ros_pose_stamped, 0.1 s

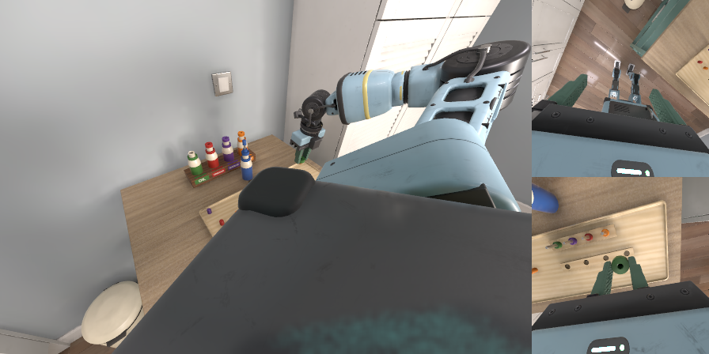R 255 -625 1012, 12 -6 -99, -41 -91 0, 29. L 340 132 1274, 0 0 -100, 0 -100 0, 110. Base. Head -60 42. Camera 90 -72 1421, 37 -64 -67, -87 -50 0
right_pose: {position: {x: 0.2551, y: -0.6253, z: 1.0117}, orientation: {x: 0.975, y: -0.211, z: 0.065, w: 0.015}}
right_gripper: {position: 0.0288}
left_pose: {position: {x: 0.3404, y: 0.1318, z: 1.2740}, orientation: {x: -1.000, y: -0.001, z: 0.000, w: 0.000}}
left_gripper: {position: 0.1100}
base: {forward: 0.0000, left: 0.0000, turn_left: 0.000}
head: {pan: -1.049, tilt: 0.732}

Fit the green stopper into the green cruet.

right_pose: {position: {x: 0.2851, y: -0.6116, z: 1.0532}, orientation: {x: 0.975, y: -0.211, z: 0.064, w: 0.014}}
right_gripper: {position: 0.0000}
left_pose: {position: {x: 0.3406, y: 0.1318, z: 1.2740}, orientation: {x: -1.000, y: -0.001, z: 0.000, w: 0.000}}
base: {forward: -0.0001, left: -0.0002, turn_left: 0.000}
